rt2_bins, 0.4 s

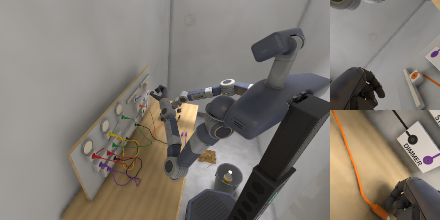R 643 74 2, 11 -9 -99, 61 79 0, 12, tips 17 28 106, 17 66 107, 7 44 74, -10 41 66, -21 39 59. L 633 203 296, 92 35 19, -36 93 0, 11, tips 17 -28 106, 18 -66 108, 6 -43 74, -10 -41 66, -21 -39 60. Base. Camera -244 697 878, 67 -45 -59, -55 -84 2

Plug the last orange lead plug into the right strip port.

0 128 128 123 128 128 128 247 128 132 128 128 122 128 128 128 128 128 128 128 128 128 128 128 128 128 128 128 128 226 128 128 128 128 128 128 128 128 128 128 128 128 128 128 128 128 128 128
